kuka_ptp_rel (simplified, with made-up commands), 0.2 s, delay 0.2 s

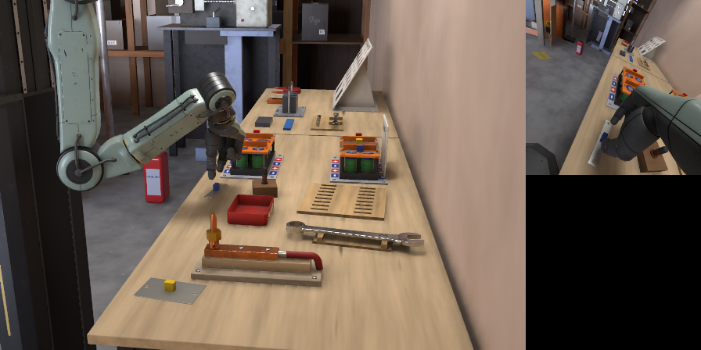R joints -29 -10 134 40 -109 -43, 250 253 59, -17 0 -99, -7 100 1, 19, tips 20 29 149, 20 83 150, 8 52 90, -14 48 80. Torso joints 664. Base. Camera 916 -1054 513, -36 88 -31, 92 38 0

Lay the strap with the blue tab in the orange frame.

PTP_REL {A1 0.01, A2 0.01, A3 -0.09, A4 -0.02, A5 0.06, A6 -0.07}
GRIP(19.0)
